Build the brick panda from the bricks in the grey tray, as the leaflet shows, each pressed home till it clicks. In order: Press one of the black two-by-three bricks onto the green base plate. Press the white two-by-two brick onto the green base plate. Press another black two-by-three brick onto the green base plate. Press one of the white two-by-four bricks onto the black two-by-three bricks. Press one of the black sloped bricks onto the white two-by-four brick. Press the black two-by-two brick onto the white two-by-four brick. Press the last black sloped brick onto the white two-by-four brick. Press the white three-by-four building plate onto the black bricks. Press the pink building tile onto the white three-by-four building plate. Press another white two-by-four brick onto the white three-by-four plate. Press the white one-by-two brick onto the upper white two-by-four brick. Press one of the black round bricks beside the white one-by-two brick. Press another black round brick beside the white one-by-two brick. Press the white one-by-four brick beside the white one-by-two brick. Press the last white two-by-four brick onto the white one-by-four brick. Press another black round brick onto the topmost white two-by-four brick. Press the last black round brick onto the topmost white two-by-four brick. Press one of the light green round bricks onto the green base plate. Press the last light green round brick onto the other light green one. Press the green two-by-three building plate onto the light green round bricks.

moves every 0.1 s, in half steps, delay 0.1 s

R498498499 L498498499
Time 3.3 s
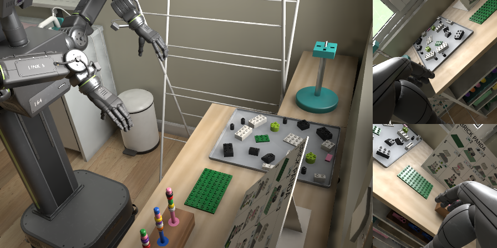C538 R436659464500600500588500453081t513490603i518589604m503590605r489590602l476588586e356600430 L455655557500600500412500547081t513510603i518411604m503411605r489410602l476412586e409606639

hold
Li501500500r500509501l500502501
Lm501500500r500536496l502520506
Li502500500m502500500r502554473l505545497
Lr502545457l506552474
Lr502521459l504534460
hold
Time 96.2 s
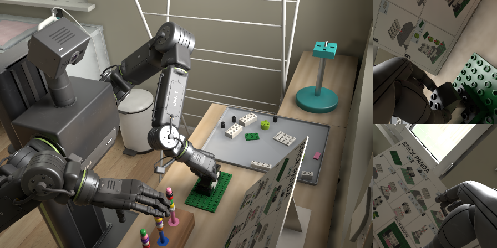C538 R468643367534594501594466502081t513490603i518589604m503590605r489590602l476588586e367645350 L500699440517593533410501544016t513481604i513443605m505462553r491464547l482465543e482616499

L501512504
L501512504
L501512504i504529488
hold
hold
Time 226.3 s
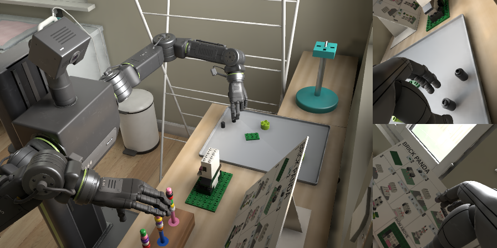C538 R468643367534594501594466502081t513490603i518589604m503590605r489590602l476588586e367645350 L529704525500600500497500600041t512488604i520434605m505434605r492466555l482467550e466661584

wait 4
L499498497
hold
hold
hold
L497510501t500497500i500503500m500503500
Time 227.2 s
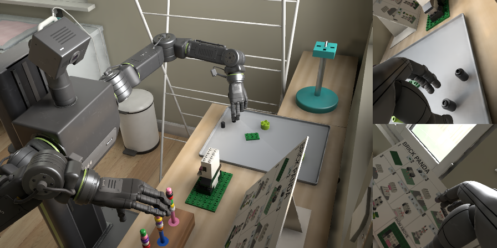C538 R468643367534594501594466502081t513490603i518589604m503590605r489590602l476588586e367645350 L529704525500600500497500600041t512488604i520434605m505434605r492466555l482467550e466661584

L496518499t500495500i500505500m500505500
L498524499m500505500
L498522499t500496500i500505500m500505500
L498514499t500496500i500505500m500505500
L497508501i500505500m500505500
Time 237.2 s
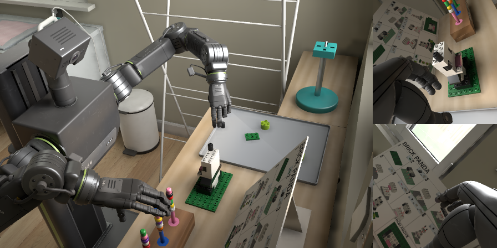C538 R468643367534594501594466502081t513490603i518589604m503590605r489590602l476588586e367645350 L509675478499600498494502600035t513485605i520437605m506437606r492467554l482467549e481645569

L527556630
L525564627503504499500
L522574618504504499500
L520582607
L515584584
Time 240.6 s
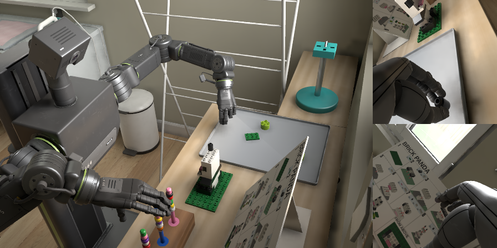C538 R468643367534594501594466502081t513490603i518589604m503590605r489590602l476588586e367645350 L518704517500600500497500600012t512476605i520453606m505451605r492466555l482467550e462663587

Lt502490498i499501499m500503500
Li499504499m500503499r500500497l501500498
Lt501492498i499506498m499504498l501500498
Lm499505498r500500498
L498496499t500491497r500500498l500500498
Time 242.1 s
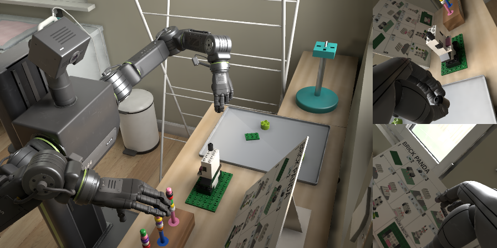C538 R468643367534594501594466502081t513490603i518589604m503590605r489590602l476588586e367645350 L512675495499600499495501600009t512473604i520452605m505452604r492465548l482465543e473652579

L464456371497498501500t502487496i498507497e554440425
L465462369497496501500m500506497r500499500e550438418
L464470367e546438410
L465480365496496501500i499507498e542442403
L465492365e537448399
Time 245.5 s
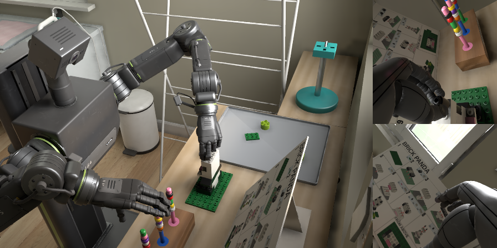C538 R468643367534594501594466502081t513490603i518589604m503590605r489590602l476588586e367645350 L499677442495600499492500600009t512474605i519452605m505452604r492464547l482465543e493633540

Li499506498
Lt501484495i498507498m500507497
L497506501t502480493i498509497m500509496
L497508501i498509496
L497512501t502479492
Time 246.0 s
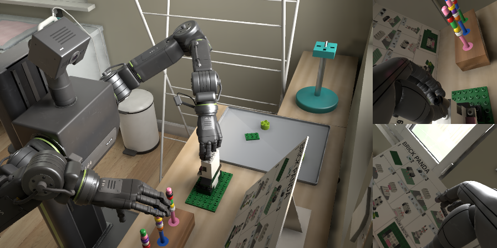C538 R468643367534594501594466502081t513490603i518589604m503590605r489590602l476588586e367645350 L499677442495600499492500600008t512473605i520453605m506452604r492464547l482465543e493633540

L497514503
hold
L499514502
hold
L499512502t504479492i499507497m498510495
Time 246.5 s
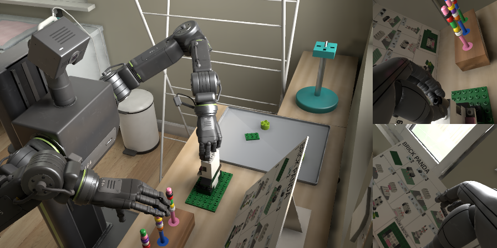C538 R468643367534594501594466502081t513490603i518589604m503590605r489590602l476588586e367645350 L499677442496600499492501600008t511474604i519454604m506452604r492464547l482465543e493633540

hold
hold
L499504502500500500500
L499496502
L500488500
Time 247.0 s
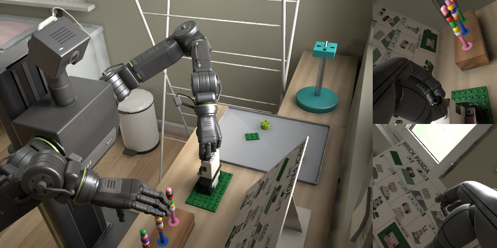C538 R468643367534594501594466502081t513490603i518589604m503590605r489590602l476588586e367645350 L499677442495600499492501600008t512473604i520453604m504452604r492464547l482465543e493633540

L498484499
Lt503484495i498509497m500508496
L497490501500500500500t503488497i498508498m500507497
L499496502
hold
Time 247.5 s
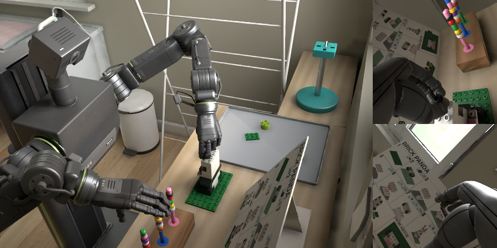C538 R468643367534594501594466502081t513490603i518589604m503590605r489590602l476588586e367645350 L499675442495600499492500600008t513472604i521451605m504453604r492464547l482465543e492632540

Lt502487496
hold
L499502504
L500502506498500499500
L500504506
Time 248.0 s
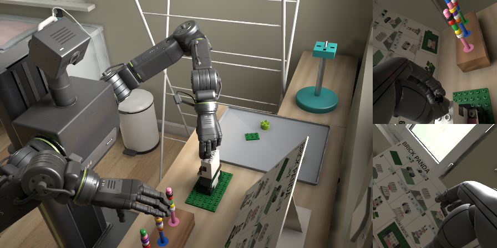C538 R468643367534594501594466502081t513490603i518589604m503590605r489590602l476588586e367645350 L499675442495600499492500600008t514473605i520451606m504453604r492464547l482465543e492632540

L499506504t500487495i498509496m501506497
L499506502
L499506502
L499506502
L497506501
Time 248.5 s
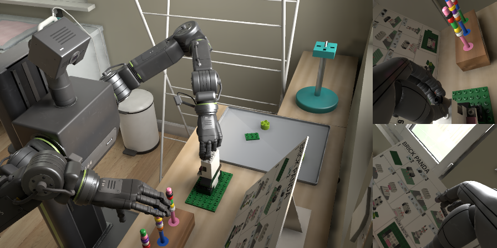C538 R468643367534594501594466502081t513490603i518589604m503590605r489590602l476588586e367645350 L499677442495600499492501600008t513473604i520452605m505453604r492464547l482465543e493633540

hold
Lt501484495
Lt501481494i498509497m499507496
Lt502479493i497510496m499508496
Lt502480493
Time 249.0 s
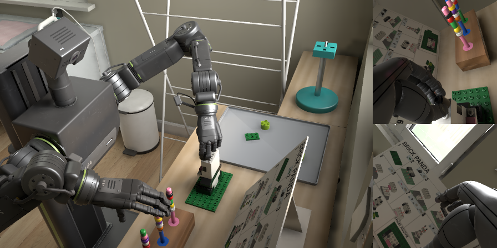C538 R468643367534594501594466502081t513490603i518589604m503590605r489590602l476588586e367645350 L499677442496600499492501600008t513473604i521452605m505453604r492464547l482465543e493633540

L499504502
L499506502
L499510502
L499512502
L501514503
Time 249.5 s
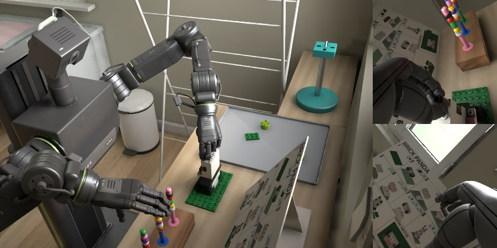C538 R468643367534594501594466502081t513490603i518589604m503590605r489590602l476588586e367645350 L499677442496600498492501600008t513473604i519452605m504453604r492464547l482465543e493633540

L501514503
hold
hold
L501516503t500480493m500508496
L499518502
hold
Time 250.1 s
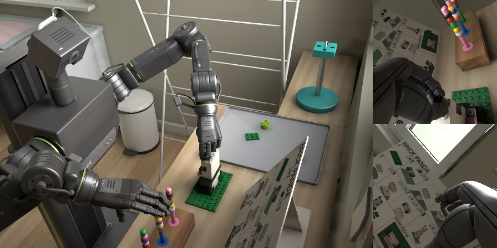C538 R467643367534594501594466502081t513490603i518589604m503590605r489590602l476588586e367645350 L499677442496600498492502600008t513473604i519452605m504453604r492464547l482465543e493634540

Lt502479492i499509497m500507497
hold
hold
L501518503
L499520502
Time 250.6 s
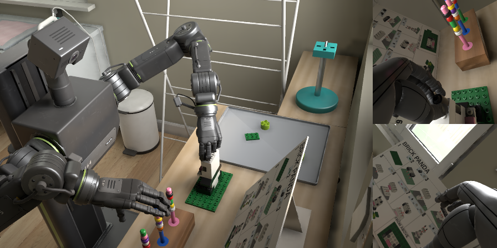C538 R468643367534594501594466502081t513490603i518589604m503590605r489590602l476588586e367645350 L499678442496600498492502600007t513473604i520452605m504453604r492464547l482465543e493634540

hold
hold
hold
L499508502t501484495i498507498m500506498
L499502502t500495498i499502499m500502499
Lt500501500i500499500m500499500
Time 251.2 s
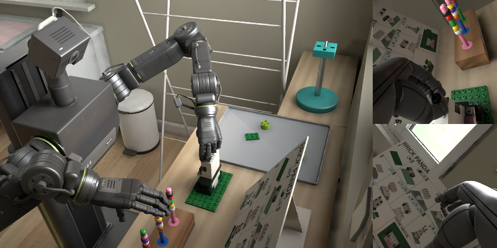C538 R468643367534594501594466502081t513490603i518589604m503590605r489590602l476588586e367645350 L499679442496600498492501600007t513472604i521452605m504453604r492464547l482465543e493634540

Lt500502500
Lt500502500i500498500m500497500
L499498502t500502500i500498500m500497500
L499488502t500506500i500493499m500493500r500501501l500500501
L500472500t500508500i500492499m500492501r500501504l500501503e493482495
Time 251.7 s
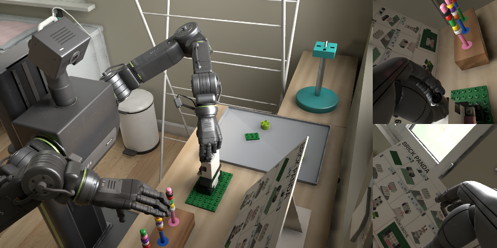C538 R468643367534594501594466502081t513490603i518589604m503590605r489590602l476588586e367645350 L499679442496600499492501600012t513474604i521449606m504451604r492464547l482465543e493634540

L498456489501500498500t500505500i499494500m501493501r500501503e493474485
L497450478501500496500t500501500r500501506l500502504
L498470474501500496500l500500503
L498496480r500501504
L500516489l501500502
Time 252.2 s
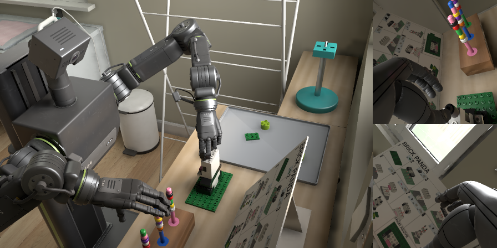C538 R468643367534594501594466502081t513490603i518589604m503590605r489590602l476588586e367645350 L499671439497600500492500600026t513480604i520441605m505442605r492466553l482467547e492630537

L499524497r500500501l501501502
L499522502
L499518502
L499514502t500501501
hold
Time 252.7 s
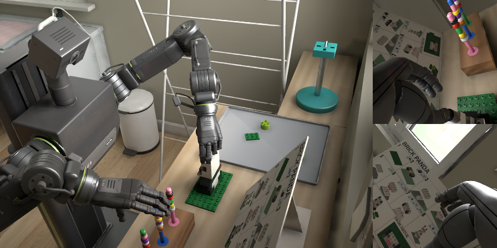C538 R467643367534594501594466502081t513490603i518589604m503590605r489590602l476588586e367645350 L499674438497600500492500600024t512479604i520441605m505442605r492466555l482467550e493631535

L499514502
Lt501502501
hold
L499512502498500499500t501503501
L499496502
L499478502
L499456502
L499442504t500501500e490478499
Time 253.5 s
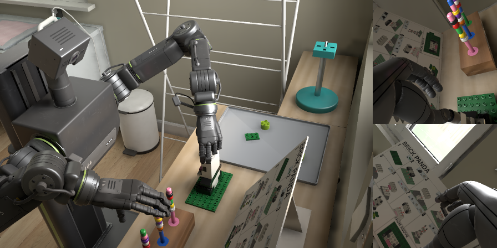C538 R468643367534594501594466502081t513490603i518589604m503590605r489590602l476588586e367645350 L499673437497600500492500600026t513480605i520441605m505442605r492466555l482467550e493631535

L497454503t500499500
hold
hold
hold
hold
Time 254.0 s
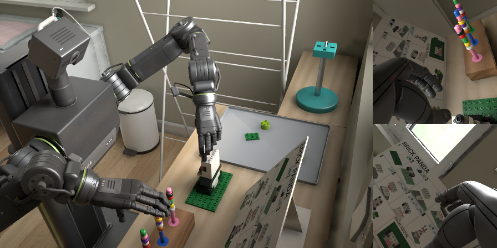C538 R468643367534594501594466502081t513490603i518589604m503590605r489590602l476588586e367645350 L499666438498600499492500600026t513480605i520441605m505442605r492466555l482467550e491628535

L508492507t500502500i500498500m500497501
L521486512t500508500i500492500m500491501
L547486523501498496500t500512500i500488500m500487500
L573492534502496494500
L597502544501494492500
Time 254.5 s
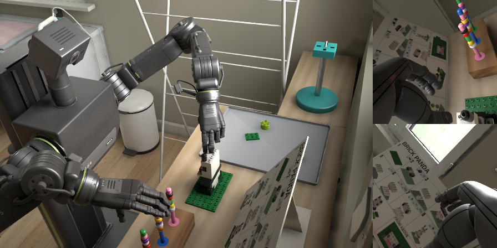C538 R468643367534594501594466502081t513490603i518589604m503590605r489590602l476588586e367645350 L502664439498600499491500600039t513486605i520435605m505435606r492466555l482467550e491628536

L610512549501494492500
L616522551501492492500e508528513
L618528552501492490500e510528508
L616532551501492490500e509526503
L615536553501492490500
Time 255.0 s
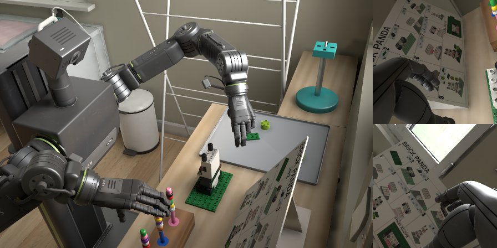C538 R468643367534594501594466502081t513490603i518589604m503590605r489590602l476588586e367645350 L525667448503600500487500599051t513492605i520429605m505429605r492466555l482467550e493634539

L614540550501492490500
L612546550501492490500
L610550549502494488500
L608556548502494488500
L605564545504492489500
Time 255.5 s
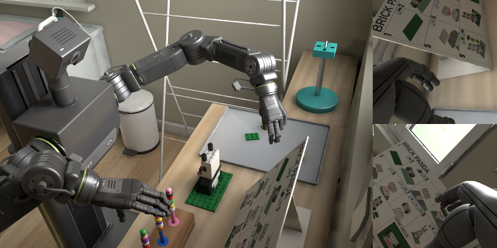C538 R468643367534594501594466502081t513490603i518589604m503590605r489590602l476588586e367645350 L550676459509600501481500598051t513492605i520429605m505429605r492466555l482467550e496641538

L599572543503492491500e517540464
L589580537503492491500e516542461
L577584533501494490500e515546463
L555586524501494490500
L535578516
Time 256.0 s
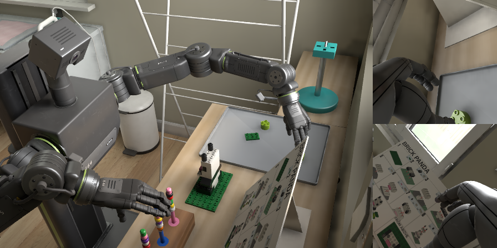C538 R468643367534594501594466502081t513490603i518589604m503590605r489590602l476588586e367645350 L571691468515599504477500597051t513492605i520429605m505429605r492466555l482467550e500650531

L516562508
L505542504501498498500
L500522500
hold
L497502501
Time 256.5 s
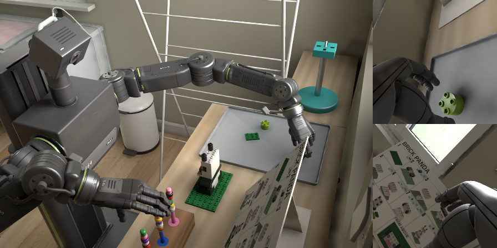C538 R468643367534594501594466502081t513490603i518589604m503590605r489590602l476588586e367645350 L576704470518598505475500597051t513492605i520429605m505429605r492466555l482467550e501657529

hold
hold
L499510504t500498500i500503500m500503500
L499520504t500495500i500505500m500505500
L499526504
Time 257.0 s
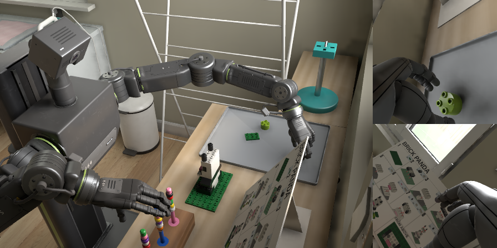C538 R468643367534594501594466502081t513490603i518589604m503590605r489590602l476588586e367645350 L576705470518598505474500597049t513492605i520431605m505430605r492466555l482467550e501658529

L497524503i500505500m500505500
Lt499496500i500505500m500505500
L497506501t499496500i500505500m500505500
Lt500496500i500505500m500505500
Lt500495500i500505500m500505500
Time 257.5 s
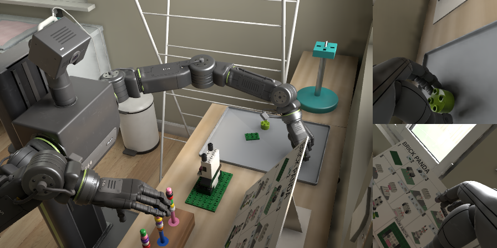C538 R468643367534594501594466502081t513490603i518589604m503590605r489590602l476588586e367645350 L576709470518598505474500597035t512485605i520438605m505438605r492466555l482467550e501660530

Lt500495500i500505500m500505500
L497496501t500495500i500505500m500505500
L497486501t500499500i500501500m500500501
L497472501t501492498i500503499m500502499
L497456501t501484496i499506498m500505498r500500498l500500498
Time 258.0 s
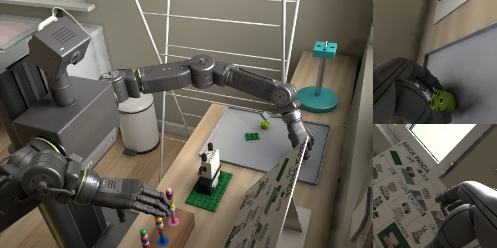C538 R468643367534594501594466502081t513490603i518589604m503590605r489590602l476588586e367645350 L576708470518598505474500597028t512483605i520442606m505442606r492466555l482467550e501660530

L499450502t502480494i499509497m500508496
L499462502t501482495i499510497m500509497r500500497
L497480501t502482495i499511497l501500498
L497492501m499509497r500500498
Lr500500498l501500498
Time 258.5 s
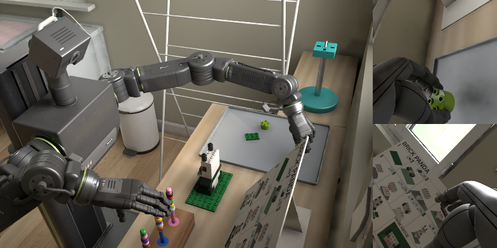C538 R468643367534594501594466502081t513490603i518589604m503590605r489590602l476588586e367645350 L576701470518598505474500597025t513480604i521443605m506442605r492466552l483467547e501656530

hold
L497496501m500509497r500500498l500500498
L497482501e498484495
L495462496500498500500r500500498l500500498e499474491
L488430485500494500500
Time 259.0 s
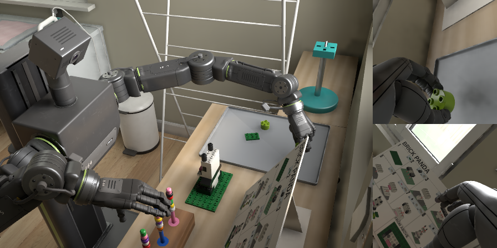C538 R468643367534594501594466502081t513490603i518589604m503590605r489590602l476588586e367645350 L576699470518598505474500597025t513480604i521443605m505443605r492466550l483467545e501656530

L478404471500488500500
L463390453500482500500r499499499l500499499
L450392438500480500500
L435402424498480499500
L426412415498480499500e481432476
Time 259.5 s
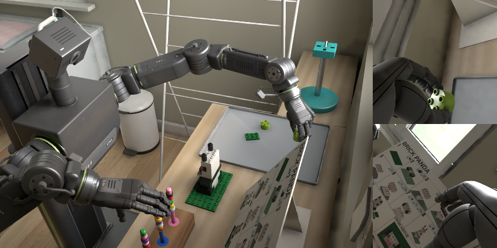C538 R468643367534594501594466502081t513490603i518589604m503590605r489590602l476588586e367645350 L569680462517598507464500593025t513480604i521443605m505443605r491466548l482466543e499645529

L415426411498480499500r500499499l500499500e478430471
L406438412500480500500e475432468
L396454415500480500500e473436469
L388466421500480500500e471440469
L381480429498480499500e469442472
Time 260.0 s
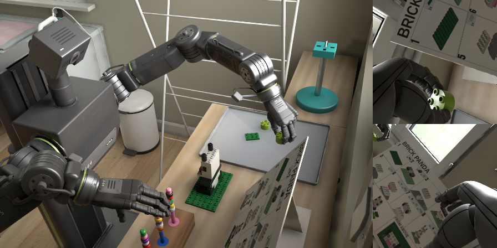C538 R468643367534594501594466502081t513490603i518589604m503590605r489590602l476588586e367645350 L551666443517598509451500587025t513480604i521443605m505443605r491465547l482465543e494630523

L374492437498480499500e467444474
L368510448497480501500e466446476
L366528458499480502500
L371546470499480502500
L376562478499478502500
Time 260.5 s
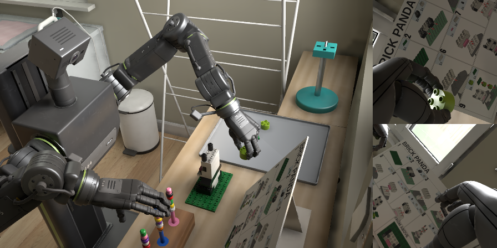C538 R468643367534594501594466502081t513490603i518589604m503590605r489590602l476588586e367645350 L523667430516598511439501579025t513480604i521443605m505443605r491465547l482465543e487618518

L388580486500478500500
L401598491500478500500e480486447
L421612496500480500500
L439620498499482502500e518536443
L462614499499484502500e543566456
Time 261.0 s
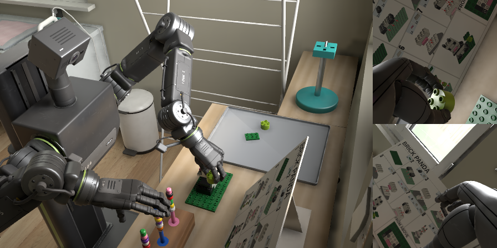C538 R468643367534594501594466502081t513490603i518589604m503590605r489590602l476588586e367645350 L502686427515598514427501569025t513480604i521443605m505443605r491465547l482465543e482613509

L478600501497488501500e554584472
L489574502e544574484
L495552502e530556492
L497530501e517534493
L499518502e510520495
